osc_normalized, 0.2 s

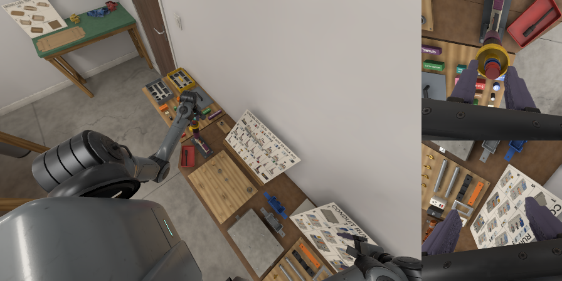R 511 -392 390, 0 0 -100, 74 67 0, 94. L 384 486 302, 0 0 -100, -100 -3 0, 40. Base. Camera 195 48 1054, 24 33 -91, 81 -59 0

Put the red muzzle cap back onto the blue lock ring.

[0.000, 0.000, 0.000, 0.000, 0.000, 0.000, -1.00, 0.000, 0.000, 0.000, 0.000, 0.000, 0.000, 0.15, 0.000, 0.000, 0.000]
